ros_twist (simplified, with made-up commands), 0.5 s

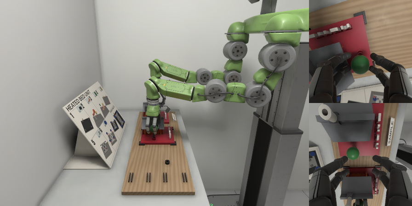R 558 -233 156, 0 0 -100, -100 3 0, 59, tips 18 -38 147, 18 37 147, -18 38 147, -18 -38 147. L 580 20 96, 0 0 -100, 30 95 0, 45, tips 18 31 146, 18 -31 146, -18 -30 146, -18 31 146. Base. Camera 596 977 582, -2 -94 -33, -100 2 -1

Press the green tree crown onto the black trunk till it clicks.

right_twist: {linear: {x: 0.000, y: 0.000, z: 0.000}, angular: {x: 0.00, y: 0.00, z: 0.00}}
right_gripper: {position: 0.060}
right_thumb: {thumb_x: 0.000, thumb_y: 0.000, thumb_z: 0.000}
right_index: {index_x: 0.000, index_y: 0.000, index_z: 0.000}
right_middle: {middle_x: 0.000, middle_y: 0.000, middle_z: 0.000}
right_ring: {ring_x: 0.000, ring_y: 0.000, ring_z: 0.000}
left_twist: {linear: {x: 0.001, y: 0.002, z: 0.027}, angular: {x: 0.00, y: 0.00, z: 0.00}}
left_gripper: {position: 0.049}
left_thumb: {thumb_x: 0.000, thumb_y: 0.004, thumb_z: 0.000}
left_index: {index_x: 0.000, index_y: -0.004, index_z: -0.001}
left_middle: {middle_x: 0.000, middle_y: -0.003, middle_z: 0.000}
left_ring: {ring_x: 0.000, ring_y: 0.004, ring_z: 0.000}
cmd_vel: {linear: {x: 0.000, y: 0.000}, angular: {z: 0.000}}
